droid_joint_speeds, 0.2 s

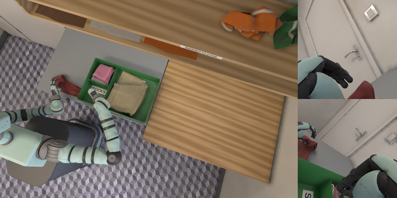R joints 26 87 -9 122 123 -50 -12, 456 -246 973, 17 26 -95, 52 79 31, 0, tips 10 36 102, 18 41 105, 3 42 105. L joints 22 7 -53 107 -39 -116 132, 462 83 839, 78 23 -58, -37 -58 -73, 33, tips 13 -17 104, 17 -62 105, 3 -62 105. Torso joints 190. Base. Camera 322 -680 2073, 19 7 -98, 34 -94 0

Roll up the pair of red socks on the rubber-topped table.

[0.00, 0.00, 0.00, 0.00, 0.00, 0.00, 0.00, 1.00, 0.000, 0.000, 0.000, 0.000, 0.000, 0.000, 0.000, 0.000, 0.000, -0.02, -0.05, -0.04, 0.06, 0.00, -0.01, -0.05, 0.60, 0.000, 0.000, 0.000, 0.000, 0.000, 0.000, 0.000, 0.000, 0.000, 0.000, 0.000, 0.000, 0.00]
